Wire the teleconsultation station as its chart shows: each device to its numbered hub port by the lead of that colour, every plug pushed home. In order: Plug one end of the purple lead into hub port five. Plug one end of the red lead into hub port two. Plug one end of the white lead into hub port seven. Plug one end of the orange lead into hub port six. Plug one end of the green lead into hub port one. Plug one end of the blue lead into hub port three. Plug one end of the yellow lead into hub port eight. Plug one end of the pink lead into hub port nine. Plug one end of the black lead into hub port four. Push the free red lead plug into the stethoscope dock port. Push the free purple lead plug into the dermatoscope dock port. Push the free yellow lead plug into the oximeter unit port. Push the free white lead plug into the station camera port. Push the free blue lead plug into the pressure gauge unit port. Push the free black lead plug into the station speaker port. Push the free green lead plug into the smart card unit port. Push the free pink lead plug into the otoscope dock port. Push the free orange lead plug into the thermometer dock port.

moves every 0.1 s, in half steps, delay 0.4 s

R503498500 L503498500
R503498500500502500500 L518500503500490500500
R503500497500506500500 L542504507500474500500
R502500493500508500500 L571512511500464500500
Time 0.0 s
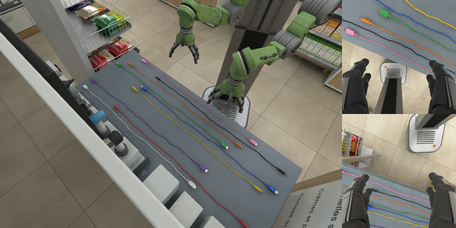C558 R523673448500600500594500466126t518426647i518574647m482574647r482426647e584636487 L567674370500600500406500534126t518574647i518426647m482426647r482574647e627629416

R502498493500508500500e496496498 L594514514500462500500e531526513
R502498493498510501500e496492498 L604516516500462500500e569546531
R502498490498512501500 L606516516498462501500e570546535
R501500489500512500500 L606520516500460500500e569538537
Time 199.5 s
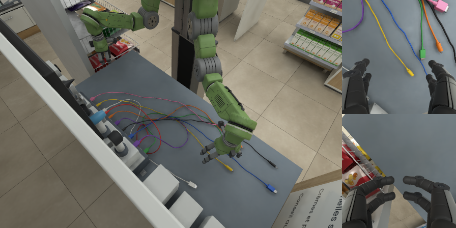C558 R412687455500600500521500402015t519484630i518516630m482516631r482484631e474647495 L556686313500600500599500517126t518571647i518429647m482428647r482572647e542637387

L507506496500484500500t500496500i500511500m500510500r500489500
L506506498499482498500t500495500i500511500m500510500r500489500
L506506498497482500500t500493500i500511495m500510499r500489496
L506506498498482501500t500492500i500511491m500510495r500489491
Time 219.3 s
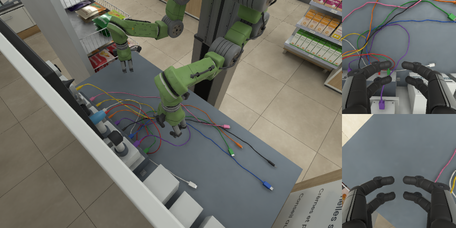C558 R445687439500600500520500402015t519484630i518516630m482516631r482484631e507648478 L504657331500600501573501432012t518506640i518477642m482477642r482522642e554616385

Lt495494494i500526492m500506493r500491492
Lt491508500i500527477m500505478r500494479
Lt487520503i500523459m500500462r500499462
Lt487522503i500515457m500496461r500505461
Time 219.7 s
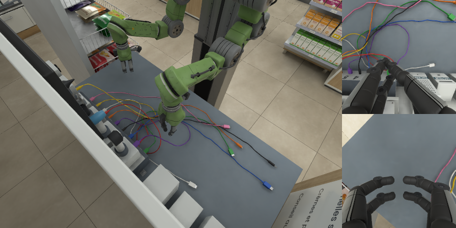C558 R445687439500600500520500402015t519484630i518516630m482516631r482484631e507648478 L504657331500600501573501432000t518476643i518467658m482489655r482512656e554616385

Lt494513501m500495474
Lt496507500i500496490m500497491r500502491
Li500497497m500498496r500502496
Lt498502500i500499497m500499498
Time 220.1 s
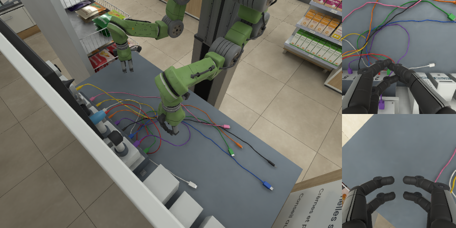C558 R445687439500600500520500402015t519484630i518516630m482516631r482484631e507648478 L504657331500600501573501432000t508485644i518481642m482494635r482506636e554616385

L505508491498500501500t499500500
L516526469494500505500t500498499
L524546447491500508500t500500501
L528556433490500510500t500500501i500501500
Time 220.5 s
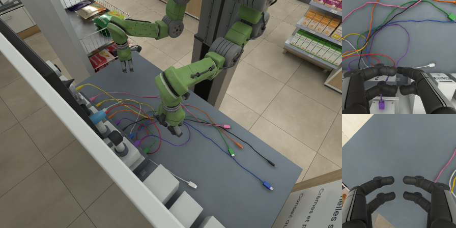C558 R445687439500600500520500402015t519484630i518516630m482516631r482484631e507648478 L504657331500600501573501432000t501501646i518488612m482490610r482510610e554616385

L530560429489500512500t500499500i500501499
L531562428486500511500t500499500
L531562428486500511500
L533562427486500511500
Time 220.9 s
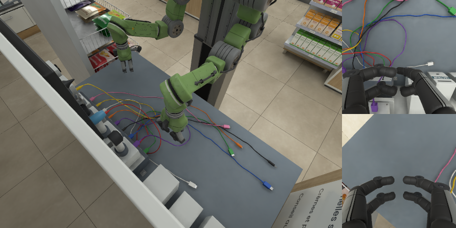C558 R445687439500600500520500402015t519484630i518516630m482516631r482484631e507648478 L506662324497600497573500432000t500500646i518488609m482489608r482511608e554621384

L531562428486500511500
L533562429486500511500
L529556435486500511500
L520542445486500509500
